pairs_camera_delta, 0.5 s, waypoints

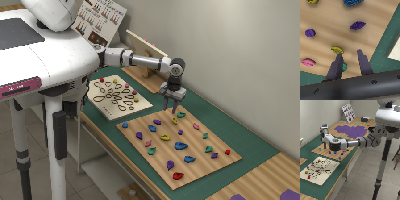R 91 43 1714, -12 83 55, -90 -33 30, 33. Base. Camera 1843, 11 -83 -55

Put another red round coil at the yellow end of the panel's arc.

position x=+147 y=+81 z=-90 rotation rx=-0.1 ry=+2.0 rz=+1.3 | base forward=+0 left=+0 turn_left=+0.0
